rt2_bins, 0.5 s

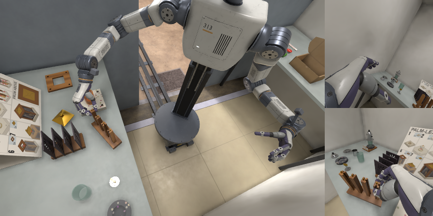R 527 -401 156, 20 54 -82, 94 -35 0, 16, tips 15 30 125, 21 62 126, 4 61 126, -13 57 122, -28 58 109. L 384 360 256, 43 -88 -19, -85 -34 -40, 96, tips 15 12 123, 21 -106 124, 4 -106 125, -13 -107 122, -28 -104 102. Base. Camera 783 -21 855, -52 -10 -85, -38 92 12

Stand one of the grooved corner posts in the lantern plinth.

0 128 128 135 128 128 128 255 129 144 123 128 123 125 128 122 127 128 128 128 128 128 128 128 128 128 128 128 128 0 128 128 128 128 128 128 128 128 128 128 128 128 128 128 128 128 128 128
